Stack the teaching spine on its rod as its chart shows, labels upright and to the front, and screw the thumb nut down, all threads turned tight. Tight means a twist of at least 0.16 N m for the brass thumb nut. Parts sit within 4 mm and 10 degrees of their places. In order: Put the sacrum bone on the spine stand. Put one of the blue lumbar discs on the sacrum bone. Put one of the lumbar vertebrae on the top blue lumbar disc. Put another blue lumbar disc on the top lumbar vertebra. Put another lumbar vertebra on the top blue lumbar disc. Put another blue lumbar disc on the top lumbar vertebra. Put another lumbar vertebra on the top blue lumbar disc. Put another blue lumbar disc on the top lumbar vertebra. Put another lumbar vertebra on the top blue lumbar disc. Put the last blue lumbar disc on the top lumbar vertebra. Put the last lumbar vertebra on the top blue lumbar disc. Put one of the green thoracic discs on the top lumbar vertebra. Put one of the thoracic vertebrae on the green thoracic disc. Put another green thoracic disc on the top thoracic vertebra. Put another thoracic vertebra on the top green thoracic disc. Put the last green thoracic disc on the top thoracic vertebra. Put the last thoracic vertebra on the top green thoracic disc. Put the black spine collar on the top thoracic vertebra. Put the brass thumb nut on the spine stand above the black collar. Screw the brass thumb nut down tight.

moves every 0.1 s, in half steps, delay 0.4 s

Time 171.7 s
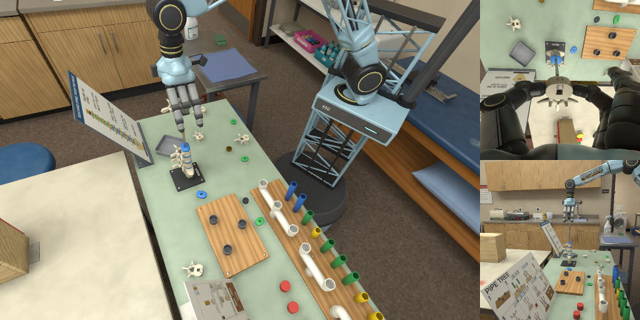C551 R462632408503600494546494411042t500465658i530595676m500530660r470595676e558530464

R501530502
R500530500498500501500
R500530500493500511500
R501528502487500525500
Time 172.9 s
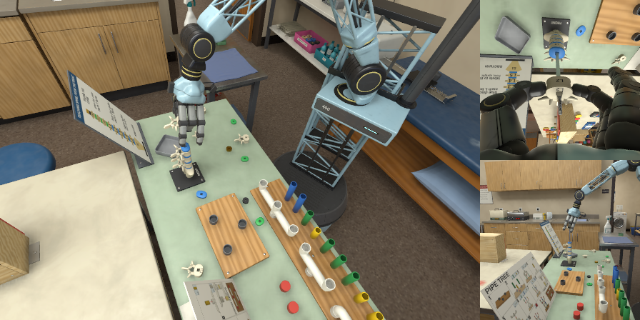C551 R461651408472593478547494412042t500465657i530595676m500530660r470595676e565524470

R502564499492500517500
R500588500
R501580497
R503556501
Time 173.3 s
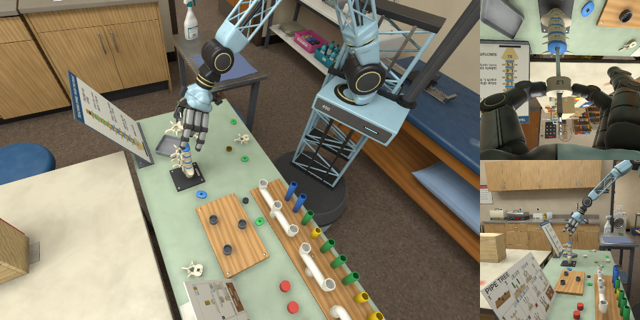C551 R461657408453582468548493412041t500465657i530595676m500530661r470595676e567523473

R503534501
R500524500
R502516499t500504499i500501499
R502510499t500502500i500505497m500496499r500504498
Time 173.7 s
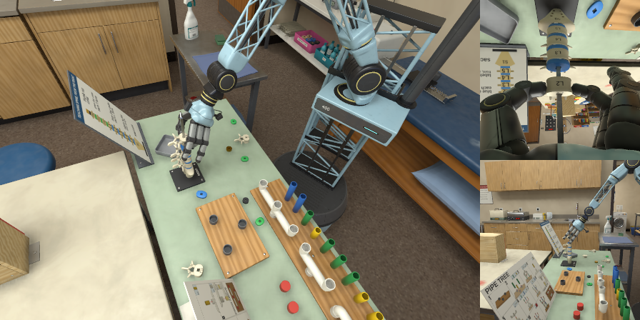C551 R461673408451581467548493412041t500465657i530594677m500530661r470595676e558529470

Ri500509495r500509495
Ri500511495r500511494
R500500500i500510495r500510494
hold
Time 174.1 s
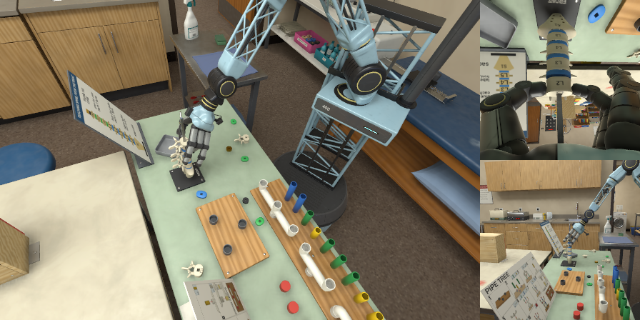C551 R461677408451581467548494412041t500465657i530597675m500530661r470596676e556531469

Rm500497499r500503498
R500498500t500501500i500499501m500499500r500498501
Rt500500501i500497502m500501500r500496502
R500498500t500499501
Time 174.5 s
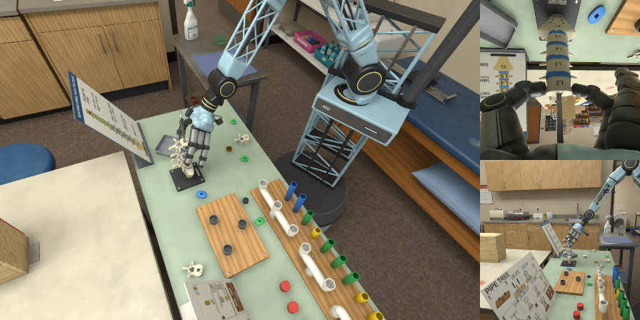C551 R461677408451581467548494412042t500465658i530607670m500530661r470607670e556531469

Rt500499502m500501500
Rt500499502
Rt500495507m500503500
Rt500491511i500506496m500508505r500507497
